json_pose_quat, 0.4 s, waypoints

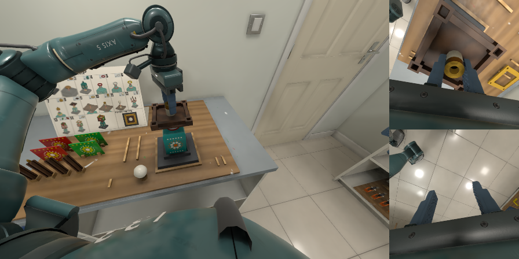R 379 -361 271, 0 1 -100, 88 -47 0, 63. L 442 168 243, 0 0 -100, 72 70 0, 29. Base. Head 12 43. Camera 110 17 475, 72 15 -68, 21 -98 0
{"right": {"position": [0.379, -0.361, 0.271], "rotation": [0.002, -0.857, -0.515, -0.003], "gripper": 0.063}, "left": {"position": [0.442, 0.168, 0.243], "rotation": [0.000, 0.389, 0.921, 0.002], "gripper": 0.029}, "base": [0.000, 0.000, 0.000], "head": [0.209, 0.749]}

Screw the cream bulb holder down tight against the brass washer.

{"left": {"position": [0.441, 0.169, 0.243], "rotation": [0.004, 0.389, 0.921, 0.005], "gripper": 0.040}}
